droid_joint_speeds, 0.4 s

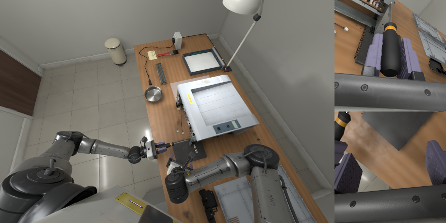R joints 60 14 -119 139 24 -110 130, 233 -42 195, 47 -1 -88, -2 -100 0, 94. L joints 10 47 -81 111 -112 -33 -23, 278 74 128, 63 -78 -1, -72 -58 37, 24. Torso joints 460. Base. Head 24 66. Camera 214 24 826, 37 17 -91, 41 -91 0

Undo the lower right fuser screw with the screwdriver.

[0.00, 0.00, 0.00, 0.00, 0.00, 0.00, 0.00, 0.00, -0.28, -0.05, 0.38, -0.01, -0.32, 0.20, -1.85, 1.00, 0.000, 0.000, 0.000, 0.000, 0.00, 0.00]
